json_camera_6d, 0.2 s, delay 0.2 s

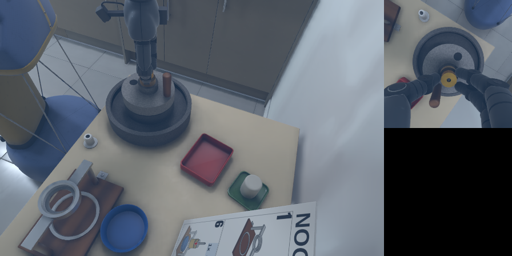R -111 -144 601, -8 60 80, -10 -80 59, 28, tips 0 -26 177, 15 23 178, -15 25 178. Camera 577, 8 -60 -80
{"arm": {"position": [-0.111, -0.144, 0.601], "rotation": [-0.991, 0.030, -0.127, -0.100, -0.803, 0.588], "gripper": 0.028, "thumb": [0.000, -0.026, 0.177], "index": [0.015, 0.023, 0.178], "middle": [-0.015, 0.025, 0.178]}}

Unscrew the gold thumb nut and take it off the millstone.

{"arm": {"position": [-0.113, -0.144, 0.600], "rotation": [-0.764, -0.551, 0.335, 0.640, -0.583, 0.500], "gripper": 0.029, "thumb": [0.000, -0.026, 0.177], "index": [0.015, 0.025, 0.178], "middle": [-0.015, 0.024, 0.178]}}
